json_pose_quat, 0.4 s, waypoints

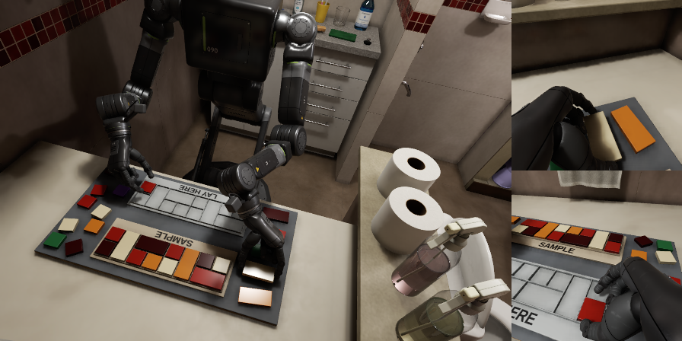R 497 -96 849, 0 58 -82, 100 -2 -1, 26, tips 15 19 124, 15 75 125, 6 44 74, -10 41 65, -22 40 58. L 651 278 839, 57 0 -82, 0 -100 0, 49, tips 15 -3 124, 15 -90 125, 6 -44 70, -10 -40 62, -21 -39 56. Base. Camera 985 270 1515, -69 -8 -72, -23 97 11
{"right": {"position": [0.497, -0.096, 0.849], "rotation": [0.215, -0.681, -0.667, -0.213], "gripper": 0.026, "thumb": [0.015, 0.019, 0.124], "index": [0.015, 0.075, 0.125], "middle": [0.006, 0.044, 0.074], "ring": [-0.010, 0.041, 0.065], "little": [-0.022, 0.040, 0.058]}, "left": {"position": [0.651, 0.278, 0.839], "rotation": [0.001, -0.954, 0.000, -0.299], "gripper": 0.049, "thumb": [0.015, -0.003, 0.124], "index": [0.015, -0.090, 0.125], "middle": [0.006, -0.044, 0.070], "ring": [-0.010, -0.040, 0.062], "little": [-0.021, -0.039, 0.056]}, "base": [0.000, 0.000, 0.000]}

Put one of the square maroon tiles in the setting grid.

{"right": {"position": [0.490, -0.124, 0.867], "rotation": [0.215, -0.678, -0.670, -0.212], "thumb": [0.015, 0.020, 0.124], "index": [0.015, 0.074, 0.125], "ring": [-0.010, 0.041, 0.066], "little": [-0.022, 0.039, 0.059]}, "left": {"position": [0.618, 0.202, 0.860], "rotation": [-0.059, -0.935, 0.191, -0.293], "gripper": 0.035, "thumb": [0.015, -0.008, 0.125], "index": [0.015, -0.084, 0.125], "middle": [0.006, -0.044, 0.067], "ring": [-0.010, -0.041, 0.060], "little": [-0.021, -0.040, 0.054]}, "base": [0.000, 0.001, 0.000]}
